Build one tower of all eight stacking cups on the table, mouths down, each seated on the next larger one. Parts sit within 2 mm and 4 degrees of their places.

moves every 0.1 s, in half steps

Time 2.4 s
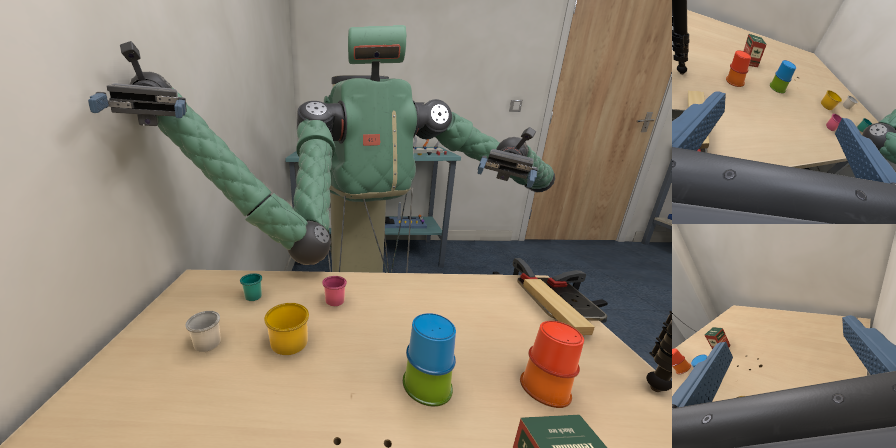C520 R419494384537516409408491461110e480578437 L609538445450518415414480546110e717569578

R498500502 L498498502
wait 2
Re509504508 Le498498500
hold
Re512502510 Le495492503
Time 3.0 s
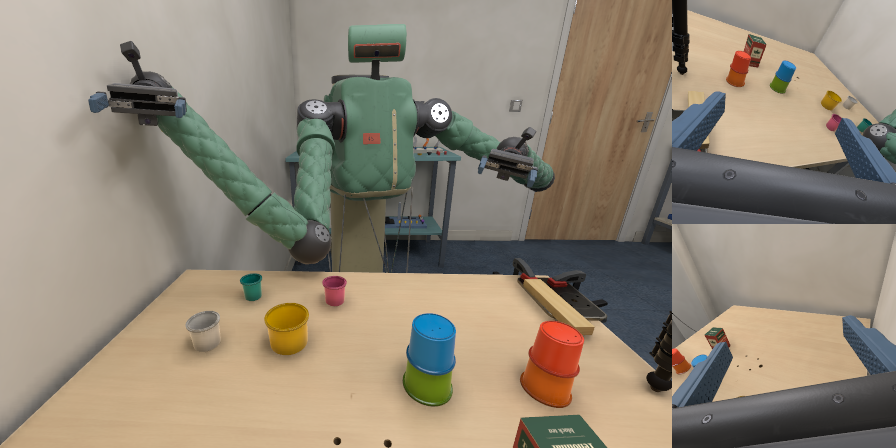C520 R419494384537516409408491461110e481577438 L610538445450518415414480546110e717568579

Re512502512 L498500502e495490503
Re514498515 L498498502e495486505
Re514500515 Le495488505
Re515498517 Le495486507
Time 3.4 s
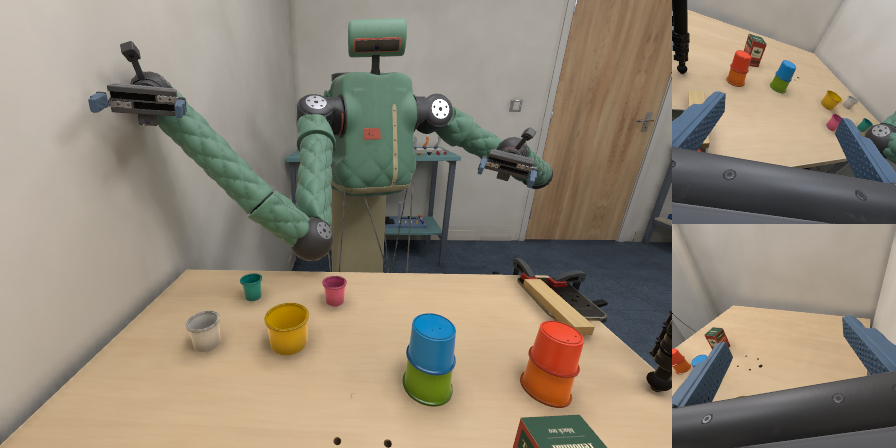C520 R419493384537516409408491461110e482576440 L610539445450518415414480546110e716566581

R498502502e515498519 Le495484507
Re517494519 Le492480509
Re518494522 Le492480509
Re518492522 Le492478511
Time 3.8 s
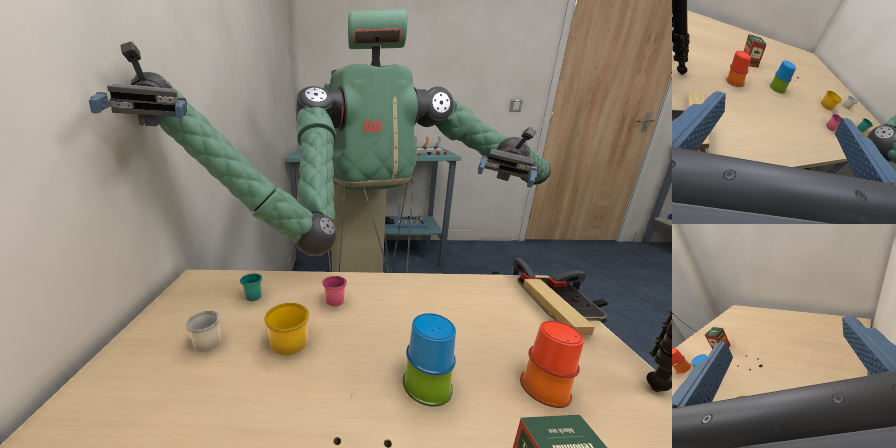C520 R419494384537516409408491461110e484574443 L610538445450518415414480546110e715562584

Re518490524 Le492476511
Re518488524 Le490474510
Re520488526 Le490472510
Re520488526 Le490472510
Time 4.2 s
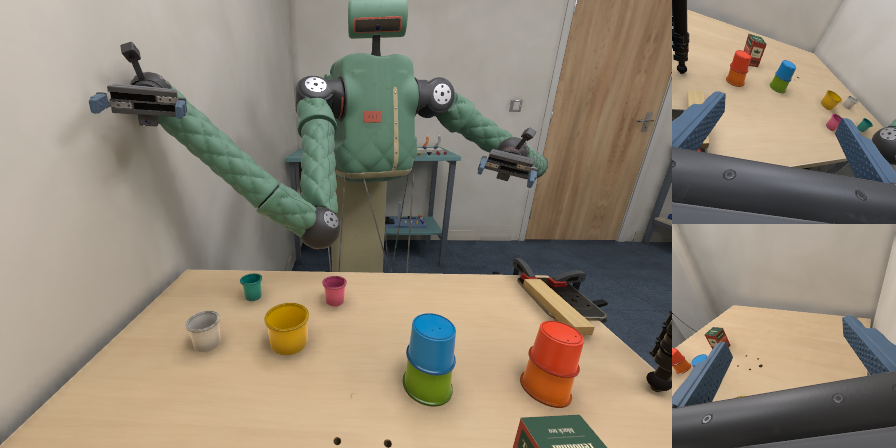C520 R419494384538516409408491461110e487571447 L609538445450518415414480546110e713557587

Re520486526 Le490472508
Re520484526 L498500502e490472508
Re520482526 Le490470508
Re520484526 Le491470506
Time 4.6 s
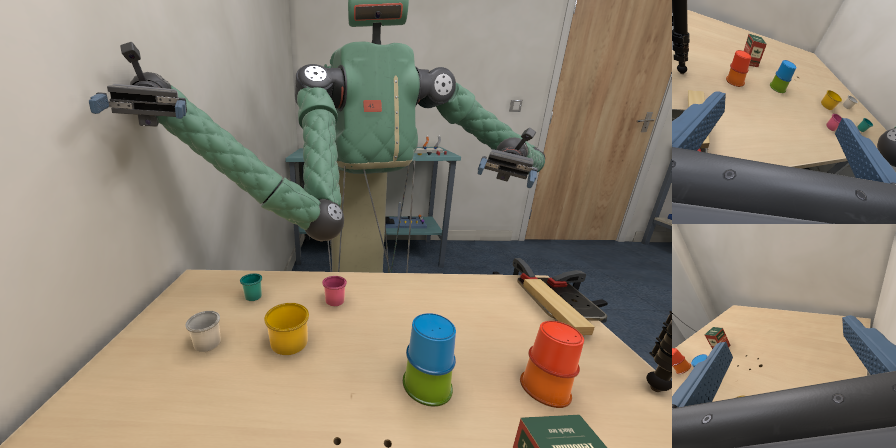C520 R419494384537516409408491461110e490567452 L610539445450518415414480546110e711551591

Re520482526 Le491470506
Re520480526 L498498502e491470506
Re520480526 Le491470504
Re518480524 Le491468502
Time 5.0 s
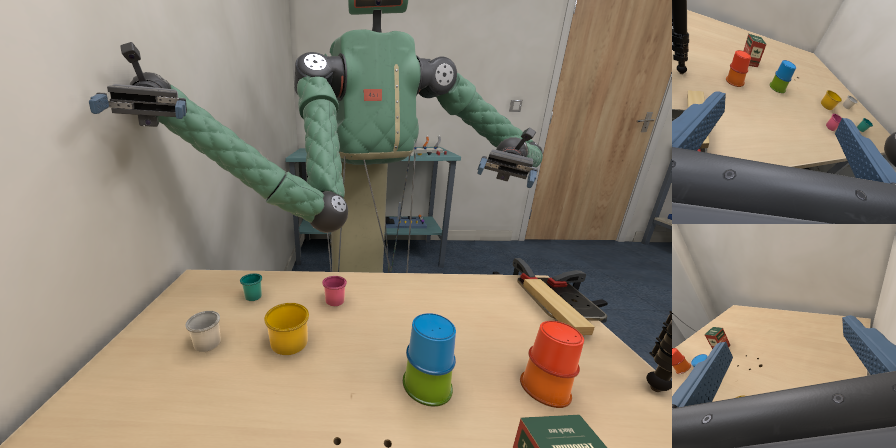C520 R419494384538516409408491461110e493563457 L609539445450518415414480546110e708545594

Re518478524 Le491468502
Re518478526 Le491468502
Re518476526 Le491468502
Re518476524 Le492468501
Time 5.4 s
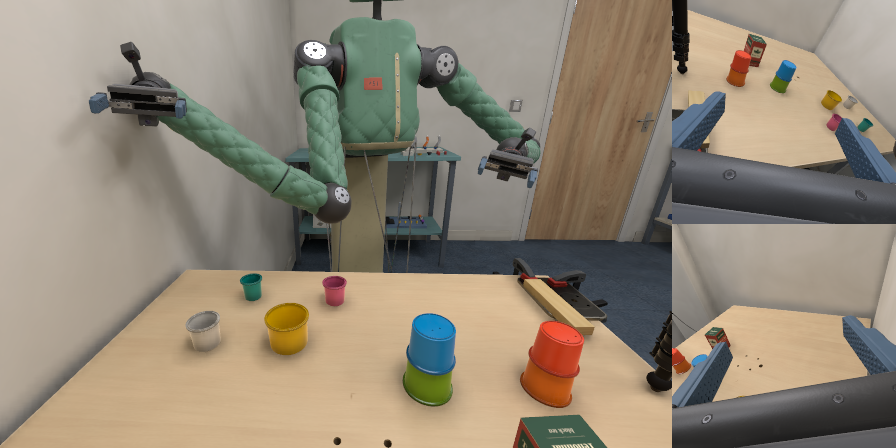C520 R419494384538516409408491461110e495558461 L610539445450518415414480546110e706539596

Re518476524 Le492468499
Re516474523 Le492468499
Re516474523 Le492468499
Re516474523 L498496502e492468499
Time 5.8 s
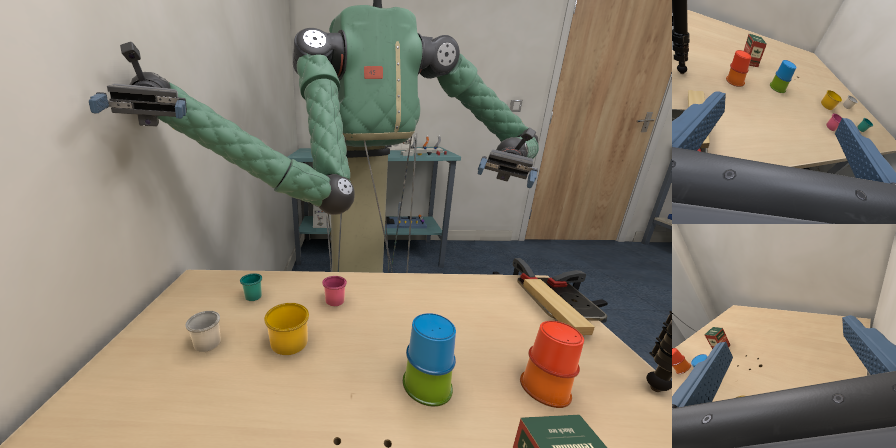C520 R419494384537516409408491461110e498552466 L610539445450518415414480546110e704532598

Re516472521 Le492468497
Re515472519 Le493468495
R496498501e513476517 Le495474495
Re512480514 Le497476493
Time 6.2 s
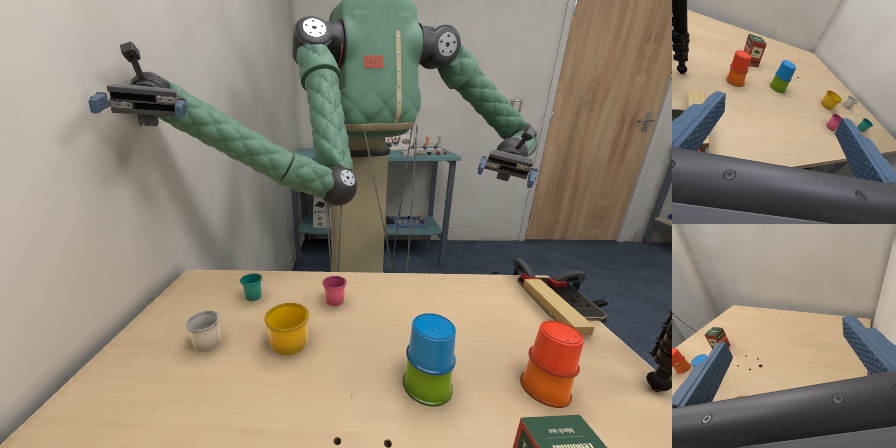C520 R419494384537516409408491461110e500547470 L610539445450518415414480546110e701527599

Re510484512 Le499480492
R498498502e510486510 Le500482490
Re509488508 L498496502
hold
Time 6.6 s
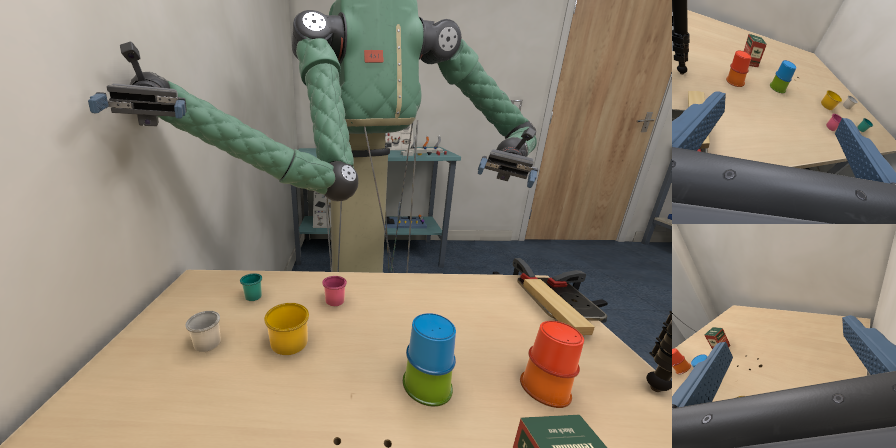C520 R419494384537516409408491461110e501544472 L610539445450518415414480546110e700523600

Re508492503 Le502490490
hold
hold
hold
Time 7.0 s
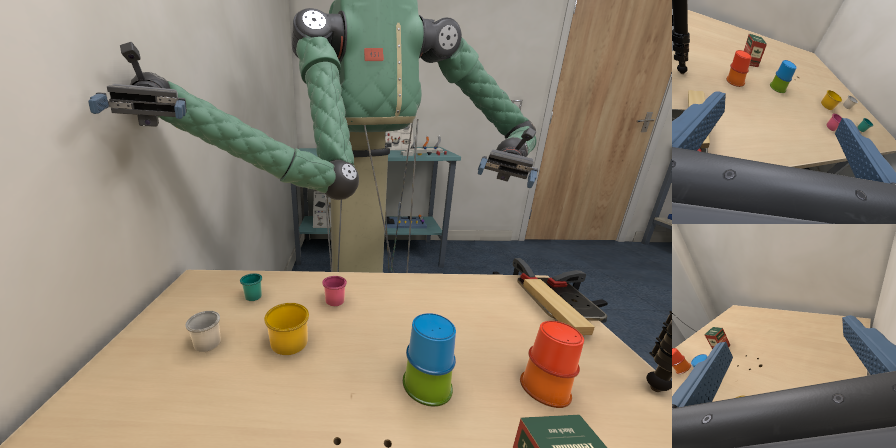C520 R419494384537516409408491461110e501543473 L610539445450518415414480546110e700523600

hold
hold
hold
Re491512517
Re471530537
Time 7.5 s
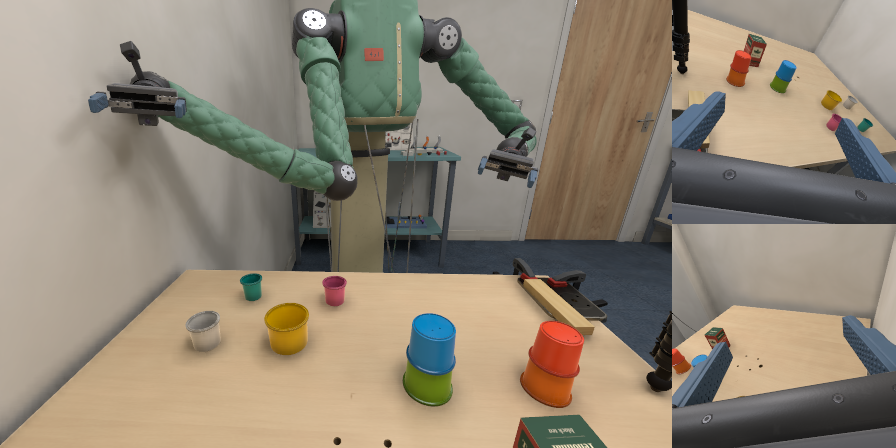C520 R419493383537516409408491461110e500544474 L610539444450518415414480546110e700522600

Re458542551
Re453542554
R495498503e449540556
Re447536555 L498496502
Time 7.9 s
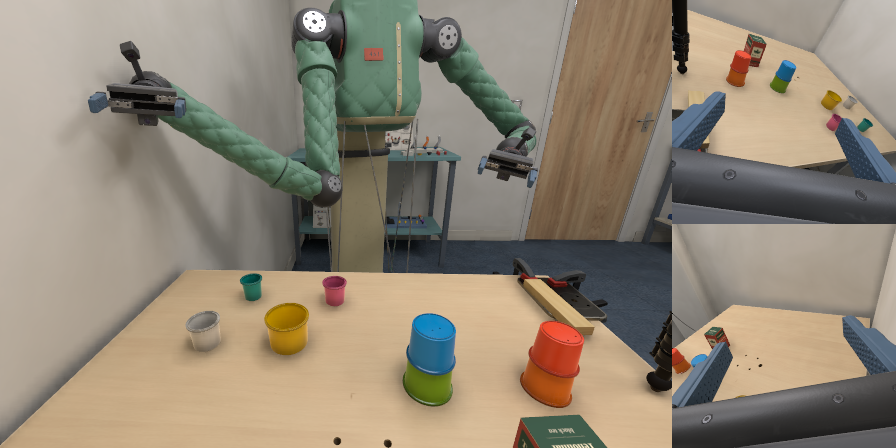C520 R419493384537516409408491461110e489553485 L610538445450518415414480546110e700522600

Re445532555
Re441530556
Re439526554
Re435524555
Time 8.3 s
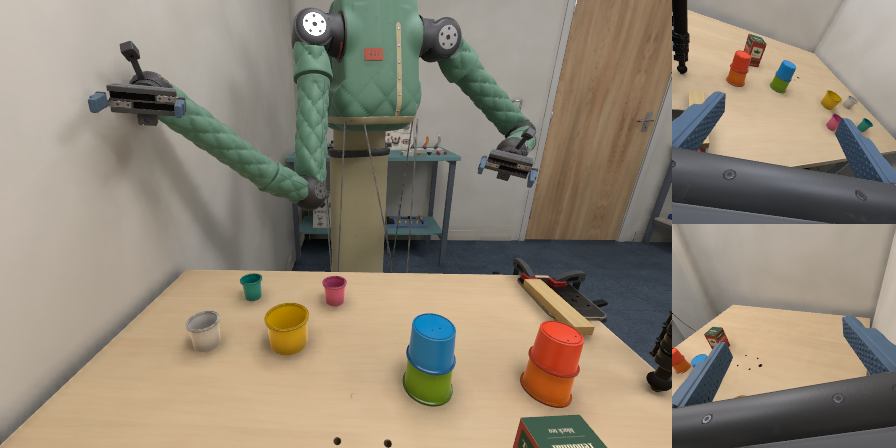C520 R419493384537516409408491461110e476559497 L610538445450518415414480546110e700522600

Re435520555
Re433516553
Re429512554
Re427508552
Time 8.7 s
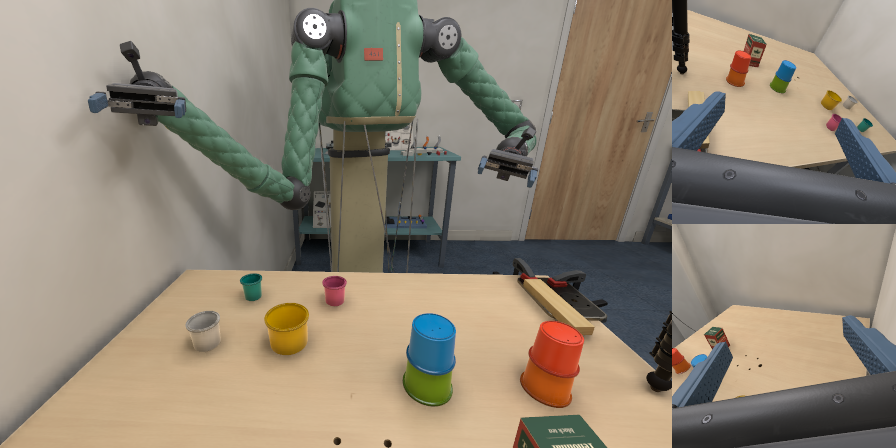C520 R419493384537516409408491461110e461563509 L610538445450518415414480546110e700522600

R506496499500498500485e440502538
R524494492500492500500e470498511
R548490482502486498500
R574490473504480499500
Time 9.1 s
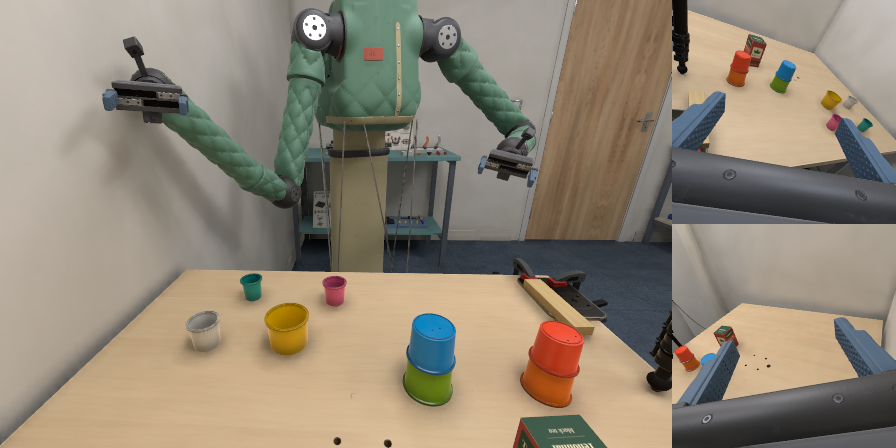C520 R426492381543517412411492455095e453563513 L610538445451518415414480546110e700522600

R591504470506478499500
R594536475510482502500
R584574483514490503500
R573598489513496505500
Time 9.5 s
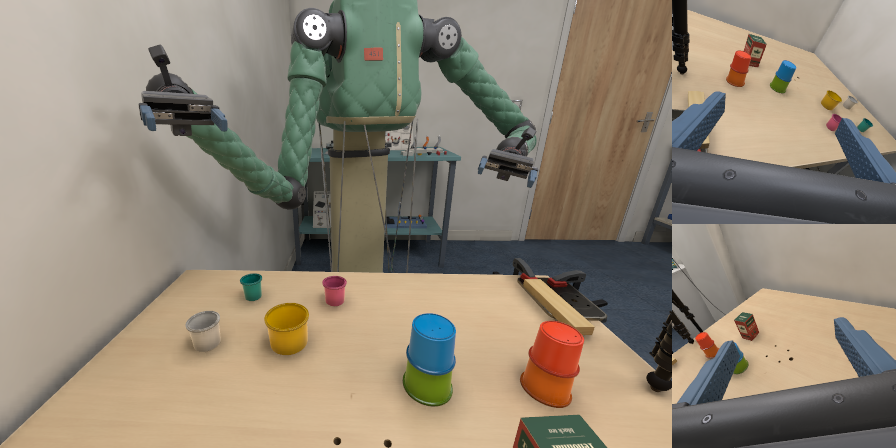C520 R445502375552525418417495445095e457563512 L609538444450518415414480546110e700522600

R562610495511500504500
R553616500513504505500
R546618502513508505500
R542622502513510505500
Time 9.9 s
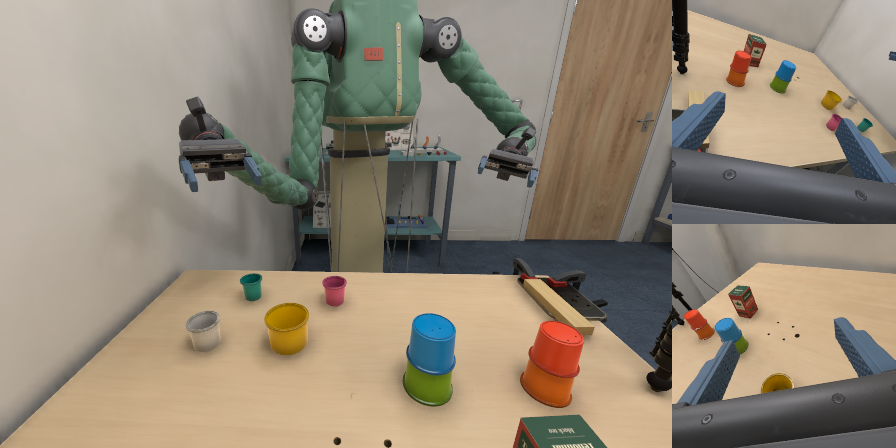C520 R457527375548534419415497448095e467567522 L610538445450518415414480546110e700522600

R540624503513510505500
R534620504511510504500
R535626507511510504500
R533622506511510504500
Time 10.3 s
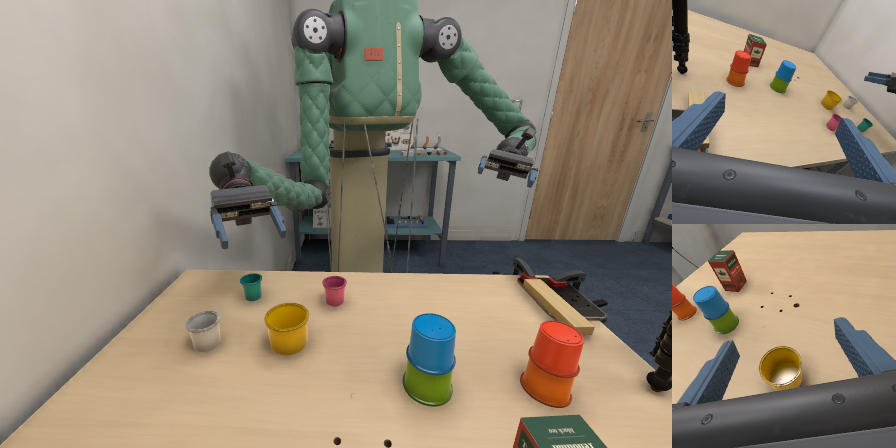C520 R465553376541542419411498454095e479570532 L610538445450518415414480546110e700522600

R533622506514510503500
R533620506514510503500
R529602505511510504500e541500518
R521576506508508503500
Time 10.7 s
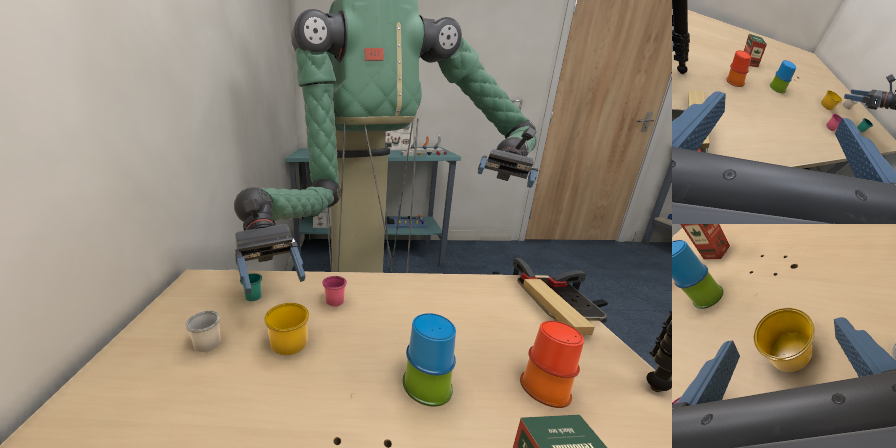C520 R472576376535550420408500460095e488571538 L610538445450518415414480546110e700522600

R511546504504504501500
R502520502502502500500
hold
hold
hold
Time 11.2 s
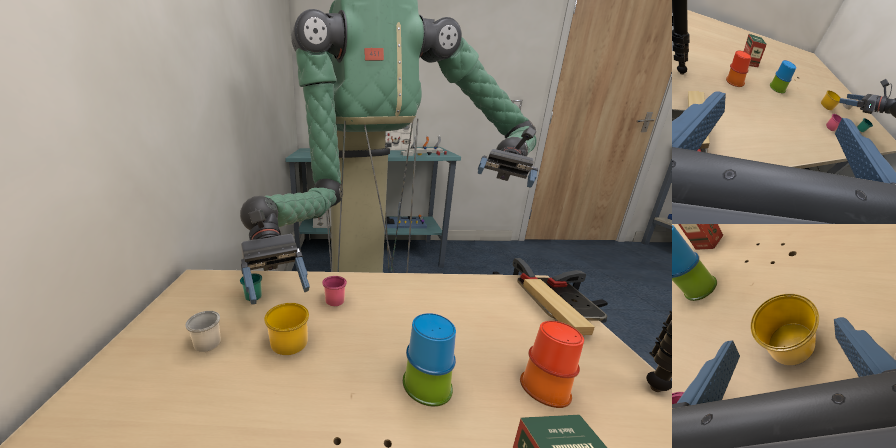C520 R473581377533551421408500461095e490571540 L610538445450518415414480546110e700522600

hold
R498496502
hold
hold
R496498501
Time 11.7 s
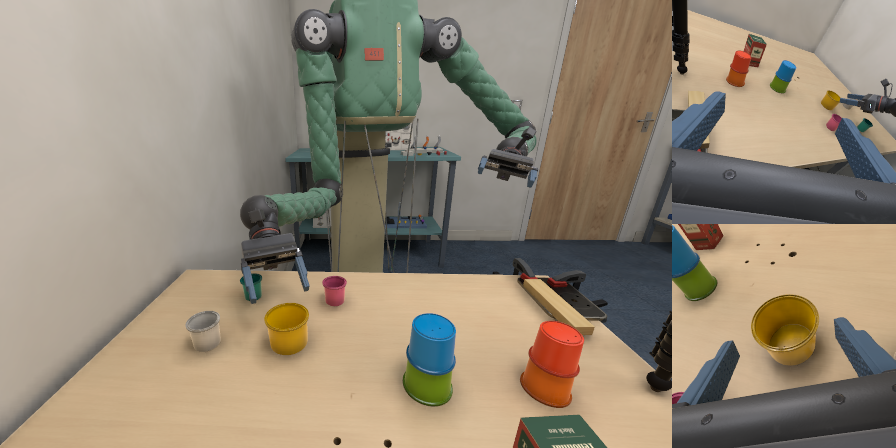C520 R473580377533551421408500461095e490571540 L610538445450518415414480546110e700522600

hold
R498498502
R501508496
R508526481
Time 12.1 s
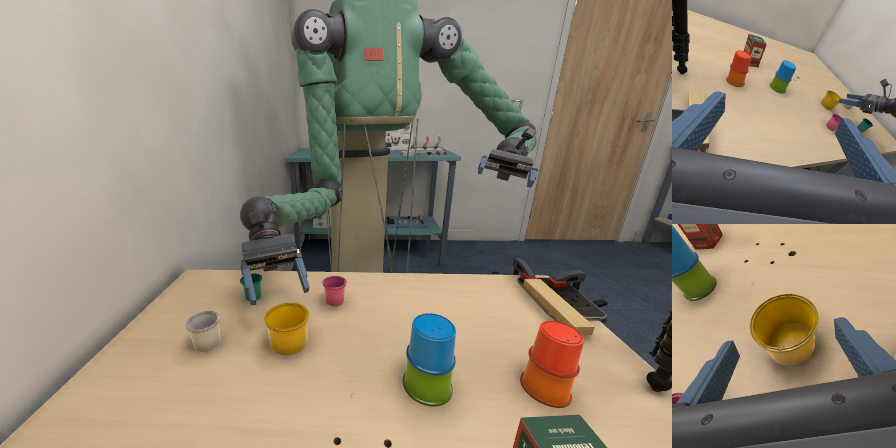C520 R473582376533551421408500461095e490571539 L610538445450518415414480546110e700522600

R512544466500500498497
R517560454
R517560454
R512544466
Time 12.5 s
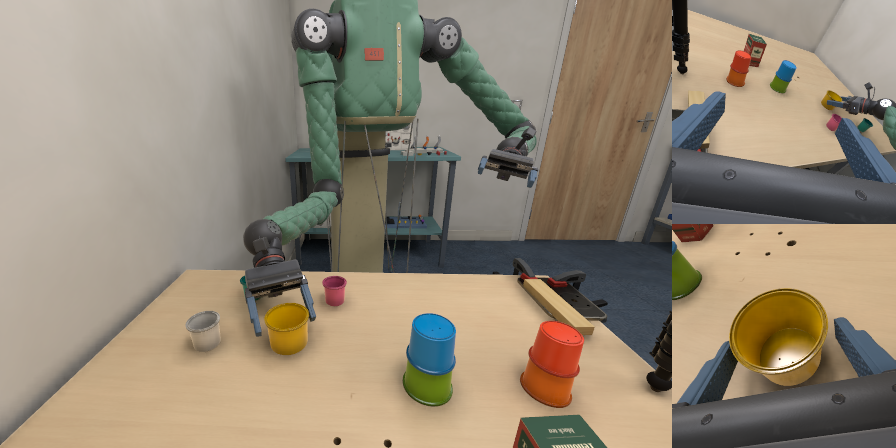C520 R477593367534551421408501461095e491570533 L610538444450518415414480546110e700522600

R508526481
R501508492502500500497
R500500500
R498498502500500500500
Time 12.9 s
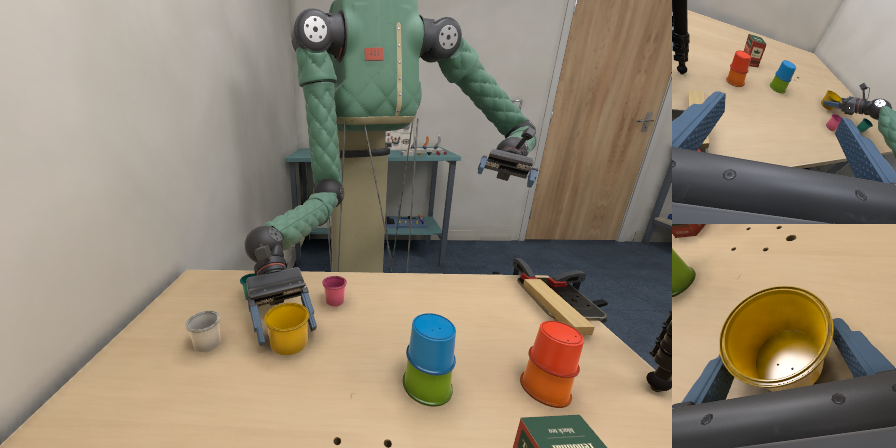C520 R478595365534551421408501461089e491569530 L610538445450518415414480546110e700522600

R498500502500500500497
hold
R498498502500500500497
hold
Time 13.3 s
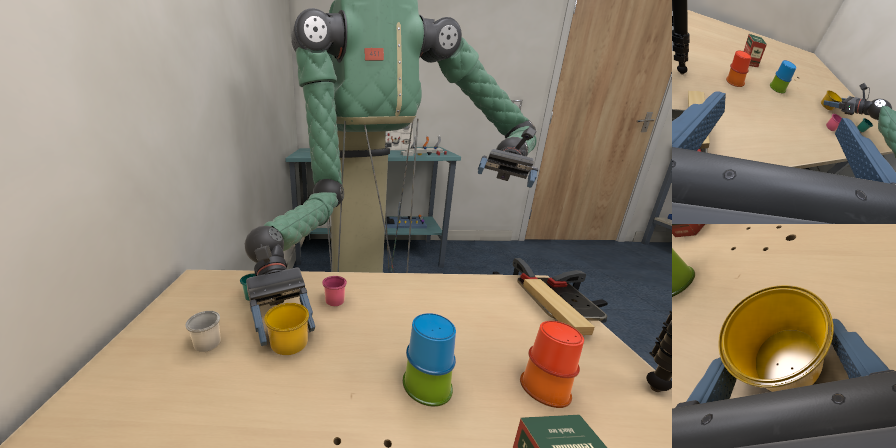C520 R477595365534551421408500461083e491569530 L610538445450518415414480546110e700522600

R500498502500500500497
hold
R498498502500500500497
hold
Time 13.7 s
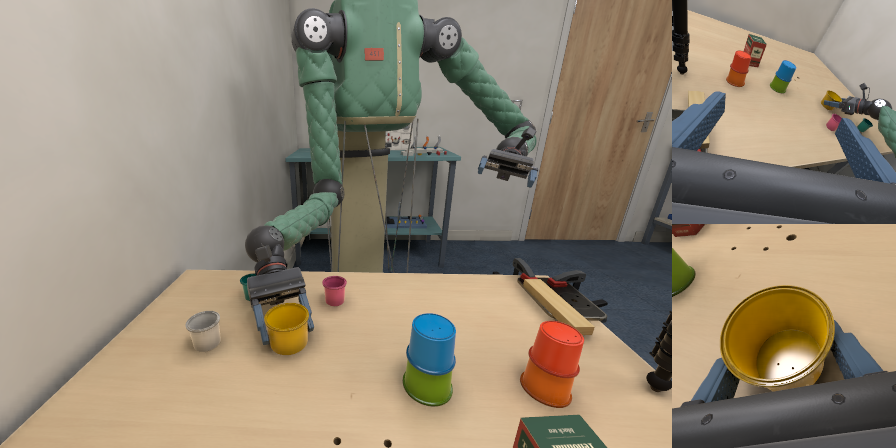C520 R478595365534552421408500461077e491569530 L610538445450518415414480546110e700522600

R498500502498500500497
hold
R498500502500500500497
hold
hold
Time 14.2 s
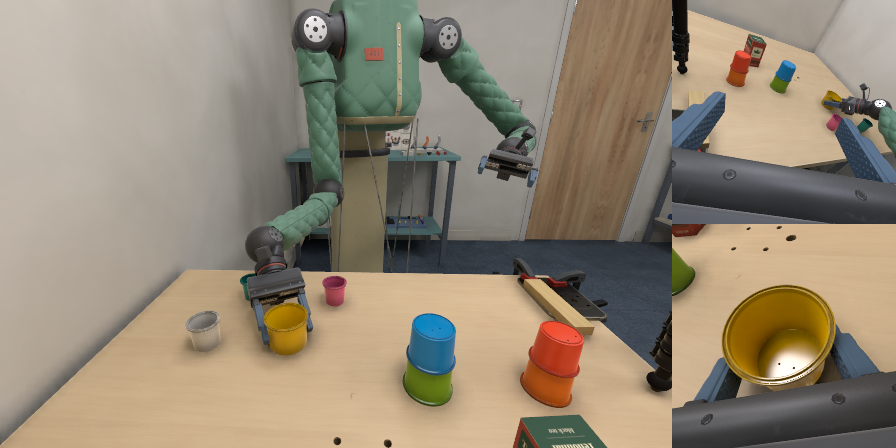C520 R478595365534551421408500461073e491569530 L610538445450518415414480546110e700522600

hold
R498480500e499500492 L498498502500500500497
R500458502498498502500e497500493
R509438506488486512500e479502504
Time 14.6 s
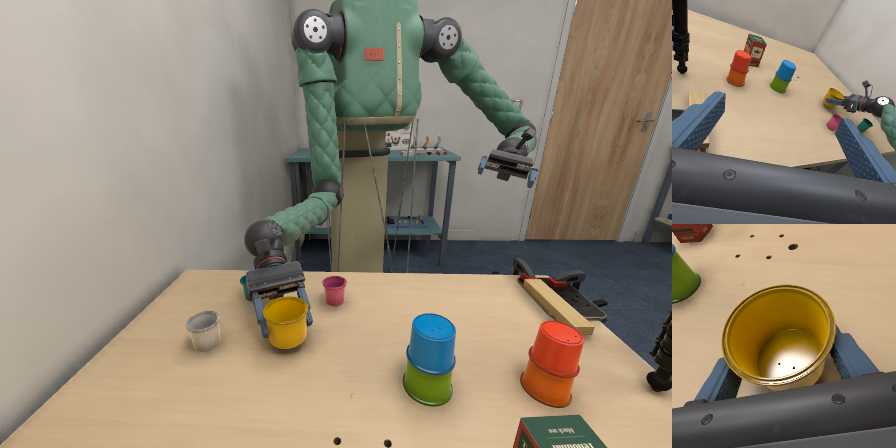C520 R478590365534551421409498460073e491569530 L610538444450518415414479546110e700522600

R523432510475474524500e454504516
R532438514461464534500
R538452517454458540500
R539464517450456542500 L496498501500500500497
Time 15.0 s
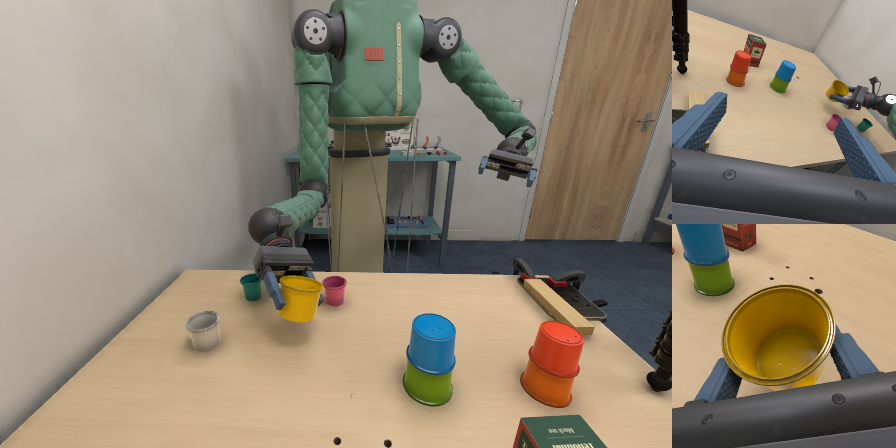C520 R485579368544539419427462443073e477571537 L610538445450518415414479546104e700522600

R541466518445458543500
R539470519443462542500 L498498502500500500497
R541468522441464542500
R543466522442466540500e429488501 L498498502500500498497
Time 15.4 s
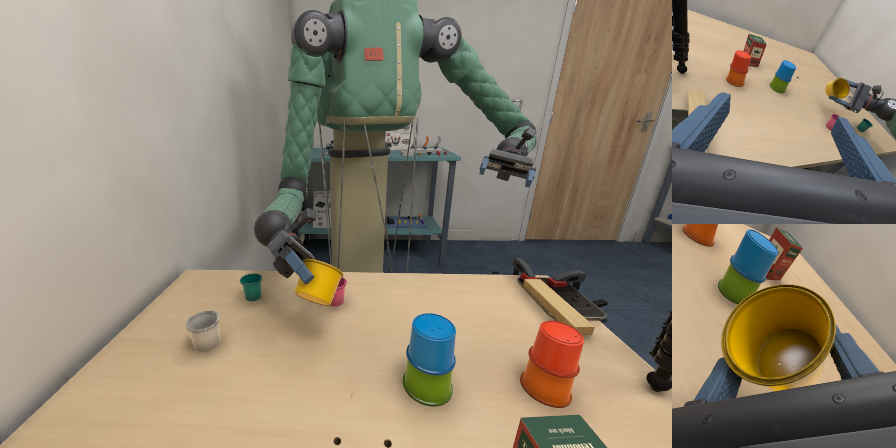C520 R494572372556522420461422451073e456569541 L610538445450518415414479546098e700522600

R543466522440470538500e456492496
R545466522439474535500e483496495 L498498502500500500497
R546466525437476535500e507502495
R548466525437480535500e533506496 L498496502500500500497
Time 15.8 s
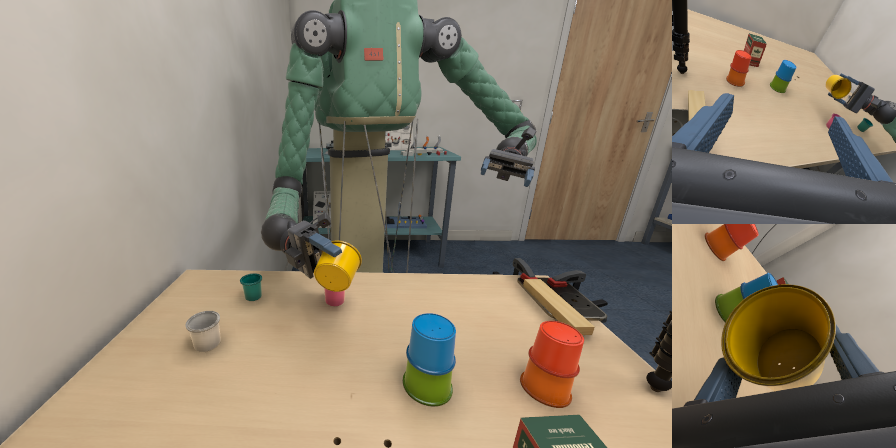C520 R504566376567504426491401486073e450568542 L610538445450518415414480546092e700522600

R548466527435482533500e551510497 L494496501
R548464525435486531500e564510496 L481496494501500496500
R550464528436488529500e568510494 L460494484505502493500
R550464528436492527500 L431490469510504488500
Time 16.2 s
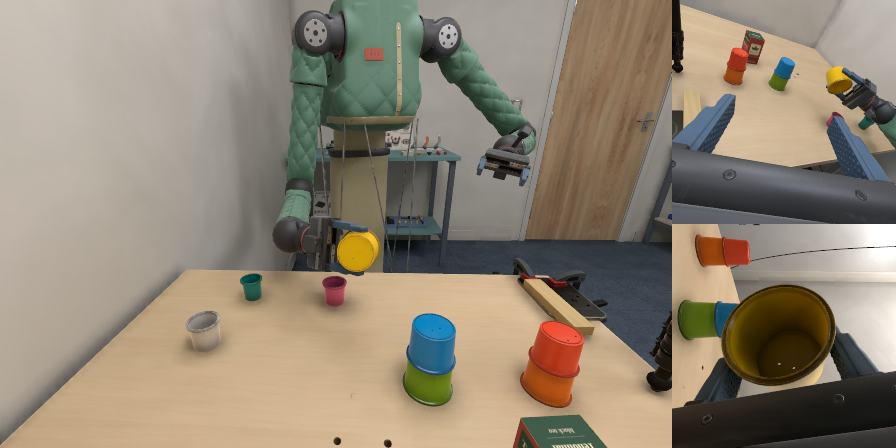C520 R515558382575488435512406532073e462570543 L604538442450522416413481546092e699524596

R550466528434494526500 L408488457513506482500e477534392
R550468528435496523500 L395486450516506479500e466538376
R549466529435500521500 L391484449516508479500e460534362
R551464530438502519500 L394484448514510480500e457526360
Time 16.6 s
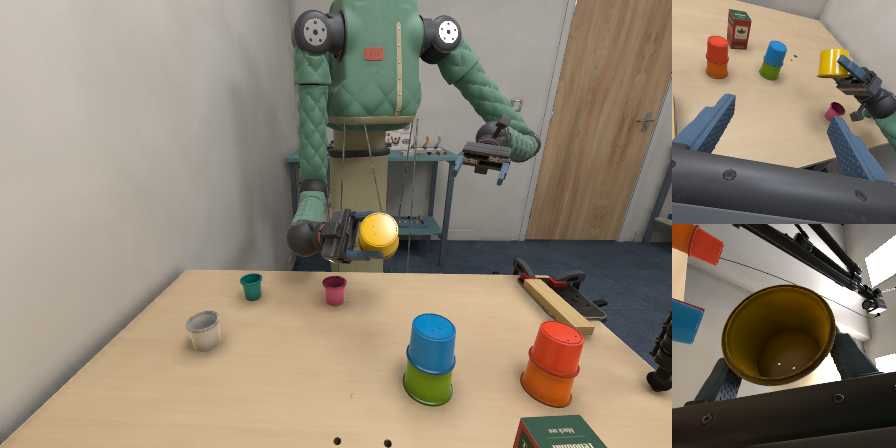C520 R526552387579472445525433570073e476571544 L583535431451538422414489549092e691533573

R553464532436504517500 L392484444514512480500e450518352
R551464530437506513500 L395482440514512480500e446506350
R549466529439508511500 L398482438512514482500e444496353
R551466530439512509500 L398482434510516481500e441488355
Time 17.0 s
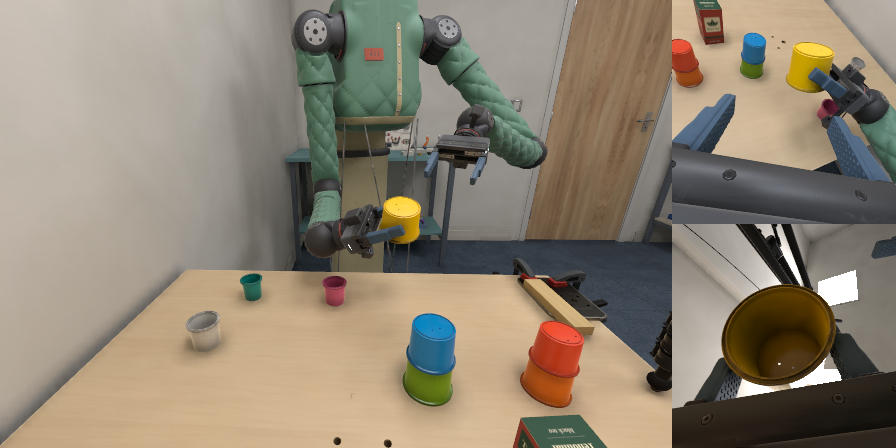C520 R537545393580458457534473590073e490571544 L561533418450551430417496556092e679536543

R544468528446512506500 L410482437507516483500
R534474523458510505500 L430484450504512489500e472462389
R521482516471506503500 L451488467503508492500e496452414
R510490510486502499500 L478494486503504496500e505464452
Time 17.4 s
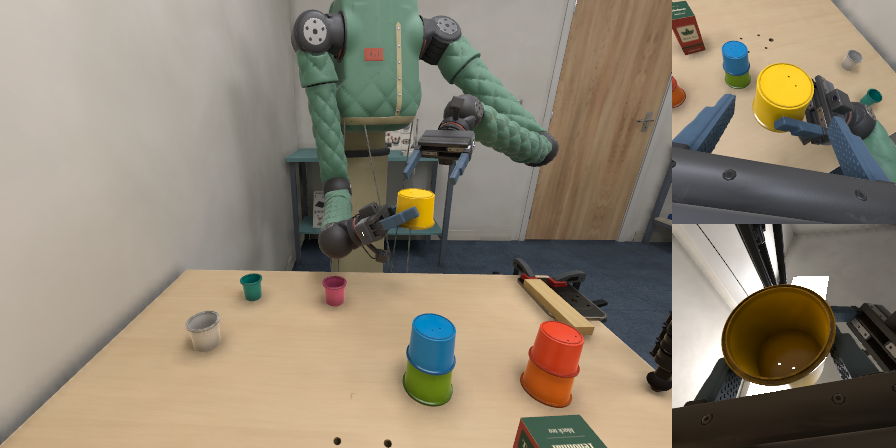C520 R544541397579449465540499592073e500570543 L549530408449557436422500562092e672530520

L492496497
R498498502500500500500
L497498504
hold
R498498502
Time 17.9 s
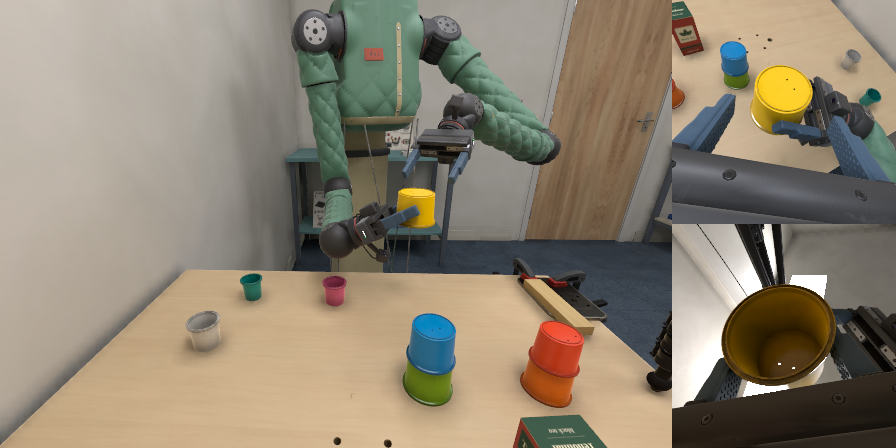C520 R544541397579449465540500591073e500570543 L548530408449557436422500563092e673528518

L496498501
hold
hold
hold
L484512487e505476472
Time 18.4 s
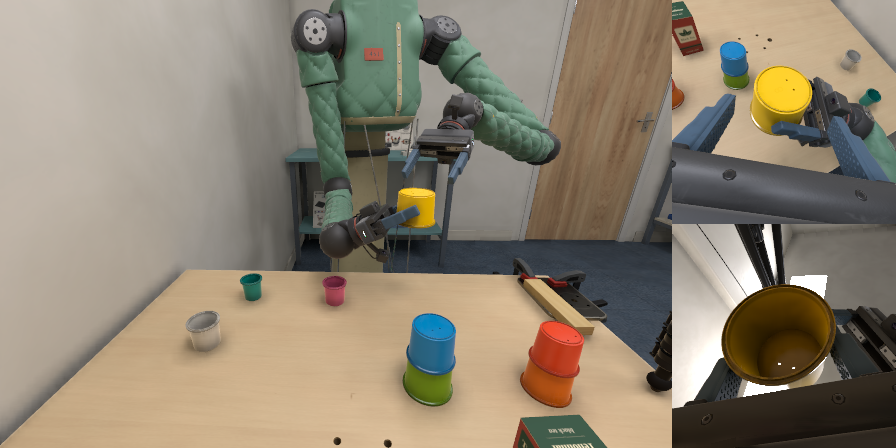C520 R544541397579449465540499591073e500570543 L548530408449557436422500563092e672528518

L471528470500500498497e508454447
L462540454498502498500e501444431
L460546452498502500497e482466444
L466538461
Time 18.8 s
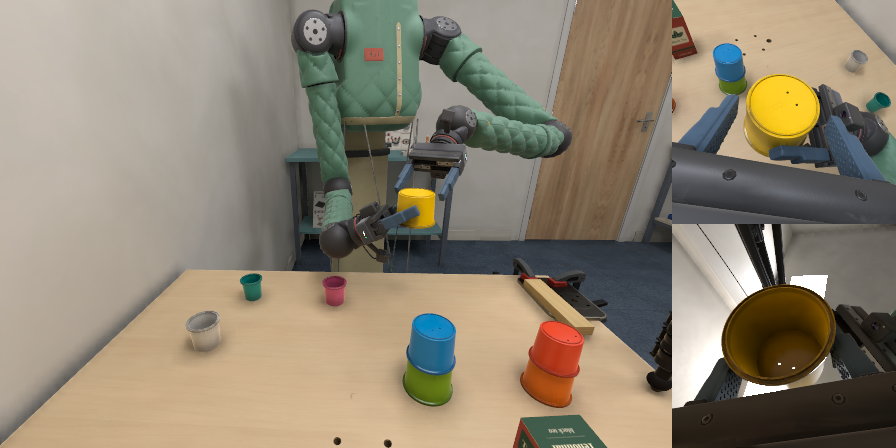C520 R544541397579449465540499591073e500570543 L542538399449557436422501563086e671520507

L476524477
L490508490500500498500
hold
L496498501
